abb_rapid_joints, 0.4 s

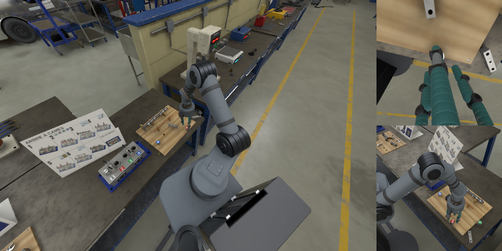R joints 69 -67 50 104 -8 31 -90, 490 -161 76, 0 0 -100, 99 -17 0, 50. Torso joints 839. Base. Camera 2 131 853, 49 -30 -81, -52 -85 0
MoveAbsJ [69.4,-67.3,49.8,104.0,-7.8,30.6,-90.3], vmax, fine, tool0;
g_MoveTo 50.5;
Set_torso [839.0];
Set_base [0.0,0.0,0.0];

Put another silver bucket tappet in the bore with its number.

MoveAbsJ [69.8,-67.9,55.2,103.4,-5.7,24.5,-90.0], vmax, fine, tool0;
